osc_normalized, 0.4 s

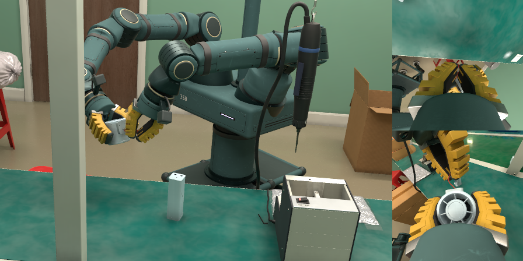R 682 218 139, -5 92 -39, 100 5 -1, 51. L 680 281 160, 26 -35 -90, 77 -49 41, 0. Camera 1327 1143 615, -64 -67 -38, -74 67 7

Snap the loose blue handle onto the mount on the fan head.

[0.018, 0.004, -0.003, -0.078, -0.010, -0.009, 0.07, 0.016, 0.007, 0.008, 0.147, 0.129, 0.275, 1.00]
